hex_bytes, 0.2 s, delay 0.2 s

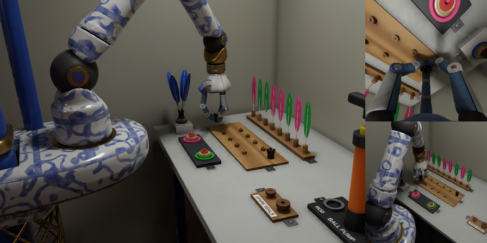R 91 413 1152, 0 100 0, -45 0 89, 11, tips 0 -13 146, 13 6 146, -12 7 147. Base. Camera 475, -2 35 94, 100 6 0

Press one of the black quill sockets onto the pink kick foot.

93A7727F37FC8147D9FFF800800800800800800800800800800800800
